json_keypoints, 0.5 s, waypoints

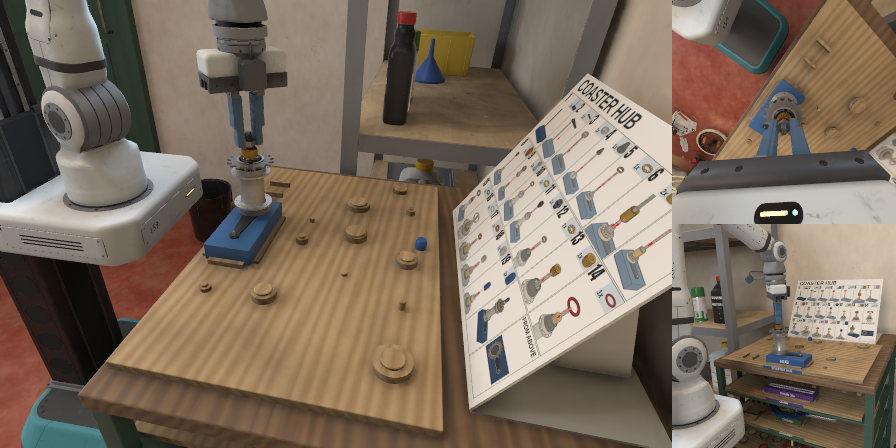R 405 -106 1026, 0 0 -100, 77 64 0, 16. Camera 618 -668 1241, -11 84 -52, 99 16 4
{"arm": {"points": [404.5, -105.4, 1145.7, 390.7, -117.5, 1025.7, 418.5, -94.2, 1025.7]}}

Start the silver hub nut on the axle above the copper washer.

{"arm": {"points": [405.1, -105.6, 1144.5, 390.6, -101.1, 1024.5, 418.9, -110.5, 1024.5]}}
